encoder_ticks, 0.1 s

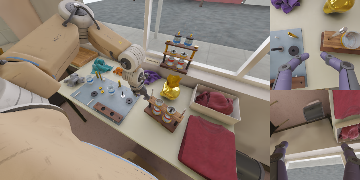R joints -26 133 37 103 -67 16 61, 460 -431 371, 40 -10 -91, 26 97 0, 126, tips 0 -74 146, 0 74 147. L joints 108 31 -121 119 -62 -19 -96, 418 236 150, 34 1 -94, 1 -100 0, 26, tips 0 21 146, 0 -21 146. Torso joints 438. Base. Head 36 48. Camera 91 45 627, 54 39 -74, 59 -81 0
1758,3562,2469,3221,1288,2226,2745,126,0,-74,146,0,74,147,3272,2406,676,3398,1338,1834,960,26,0,21,146,0,-21,146,438,0,0,2048,2457,2594

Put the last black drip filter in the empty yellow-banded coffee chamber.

1757,3562,2469,3221,1288,2226,2746,126,0,-74,146,0,74,147,3250,2494,647,3384,1353,1803,940,26,0,22,146,0,-22,146,438,0,0,2048,2456,2594
